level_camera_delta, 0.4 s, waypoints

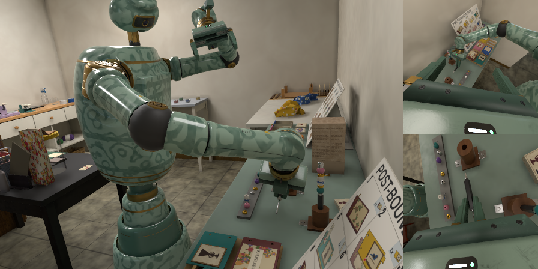R 178 381 685, 8 83 56, 92 15 -35, 13. L 46 -18 882, 11 56 -82, -99 15 -3, 110. Base. Camera 1232, -3 27 96, 99 11 0

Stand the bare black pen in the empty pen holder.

R499470487511543525495 B500500500
